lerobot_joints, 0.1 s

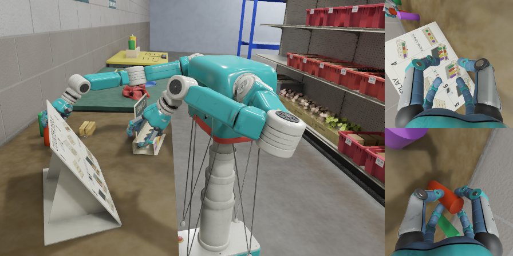R joints 78 24 -59 47 57 -54 71, 740 -130 85, 61 16 -77, 71 -55 44, 30, tips 0 -21 122, 23 0 123, 0 23 123, -21 0 123. L joints 34 82 -17 134 -100 66 -111, 429 280 182, 51 -37 -78, -86 -27 -44, 47, tips 0 30 123, 31 0 123, 0 -30 123, -30 0 123. Torso joints 384. Base. Camera 553 1113 523, -31 -88 -35, -95 32 5
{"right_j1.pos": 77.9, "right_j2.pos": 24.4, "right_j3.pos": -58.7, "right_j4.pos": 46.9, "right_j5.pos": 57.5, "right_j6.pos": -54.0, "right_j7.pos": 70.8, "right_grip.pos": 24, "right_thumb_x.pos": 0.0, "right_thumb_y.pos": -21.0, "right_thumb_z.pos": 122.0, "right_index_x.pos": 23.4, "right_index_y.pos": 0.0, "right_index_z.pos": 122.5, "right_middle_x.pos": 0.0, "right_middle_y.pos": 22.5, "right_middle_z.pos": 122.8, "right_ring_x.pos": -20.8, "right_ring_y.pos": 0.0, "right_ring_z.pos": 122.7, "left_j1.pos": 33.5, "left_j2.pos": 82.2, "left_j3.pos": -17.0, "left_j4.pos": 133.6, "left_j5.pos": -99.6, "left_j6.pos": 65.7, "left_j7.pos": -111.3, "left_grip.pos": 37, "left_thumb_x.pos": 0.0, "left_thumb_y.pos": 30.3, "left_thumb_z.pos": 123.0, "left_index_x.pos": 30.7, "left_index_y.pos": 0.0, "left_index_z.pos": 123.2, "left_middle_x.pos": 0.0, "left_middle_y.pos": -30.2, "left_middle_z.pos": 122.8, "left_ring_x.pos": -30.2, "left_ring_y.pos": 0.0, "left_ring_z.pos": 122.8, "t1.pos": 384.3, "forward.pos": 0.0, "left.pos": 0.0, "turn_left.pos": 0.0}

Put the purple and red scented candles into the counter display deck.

{"right_j1.pos": 79.5, "right_j2.pos": 27.1, "right_j3.pos": -59.9, "right_j4.pos": 51.0, "right_j5.pos": 59.2, "right_j6.pos": -56.1, "right_j7.pos": 72.4, "right_grip.pos": 12, "right_thumb_x.pos": 0.0, "right_thumb_y.pos": -12.9, "right_thumb_z.pos": 118.4, "right_index_x.pos": 8.2, "right_index_y.pos": 0.0, "right_index_z.pos": 116.0, "right_middle_x.pos": 0.0, "right_middle_y.pos": 5.2, "right_middle_z.pos": 115.0, "right_ring_x.pos": -5.8, "right_ring_y.pos": 0.0, "right_ring_z.pos": 115.5, "left_j1.pos": 39.4, "left_j2.pos": 76.8, "left_j3.pos": -22.1, "left_j4.pos": 132.7, "left_j5.pos": -103.3, "left_j6.pos": 69.1, "left_j7.pos": -108.8, "left_grip.pos": 38, "left_thumb_x.pos": 0.0, "left_thumb_y.pos": 30.2, "left_thumb_z.pos": 123.6, "left_index_x.pos": 31.0, "left_index_y.pos": 0.0, "left_index_z.pos": 123.3, "left_middle_x.pos": 0.0, "left_middle_y.pos": -31.1, "left_middle_z.pos": 123.3, "left_ring_x.pos": -31.1, "left_ring_y.pos": 0.0, "left_ring_z.pos": 123.3, "t1.pos": 385.5, "forward.pos": -0.1, "left.pos": 0.0, "turn_left.pos": 0.0}
